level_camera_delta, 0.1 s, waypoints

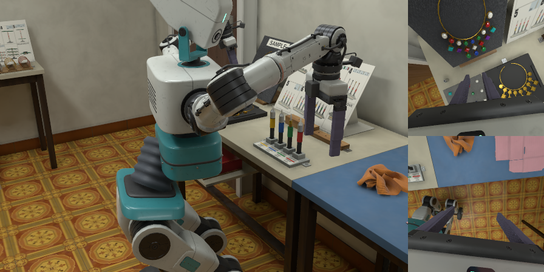R 288 475 1092, 0 100 0, 25 0 -97, 128. L 138 567 2160, 27 96 5, 22 -1 -97, 37. Base. Camera 718, -1 39 92, 100 2 0

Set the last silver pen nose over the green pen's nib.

R501500501 L495507524502483499500 B500500500
